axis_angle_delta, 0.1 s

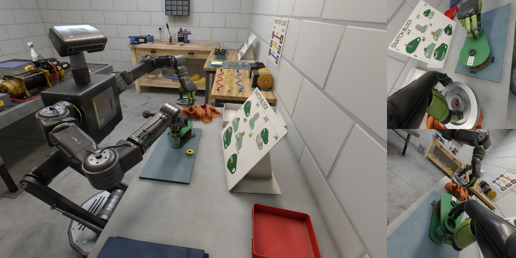R 416 25 84, 1 21 -98, -1 98 21, 43, tips 15 19 124, 24 78 125, 6 78 125, -10 43 56, -22 42 51. L 410 300 129, -7 13 -99, -76 64 14, 62, tips 15 -6 125, 24 -83 125, 6 -82 125, -10 -43 56, -22 -42 51. Base. Camera 608 -769 575, -12 86 -50, 99 15 2

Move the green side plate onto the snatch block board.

right position: -0.3 -1.3 1.4; rotation: 0.67 -0.03 -0.74 2.2; gripper: 2.8; thumb: 0.4 4.1 -1.6; index: -0.2 -2.1 -0.5; middle: 0.0 -2.3 -0.8; ring: -0.1 0.0 0.0; little: 0.1 0.0 0.1
left position: 0.0 0.0 0.4; rotation: 0.80 0.61 0.00 0.2; gripper: 4.7; thumb: 0.5 -5.6 -1.7; index: -0.3 3.1 -0.7; middle: 0.0 2.6 -0.8; ring: 0.0 0.0 0.0; little: 0.0 0.0 0.0
base: 0.0 0.0 0.0
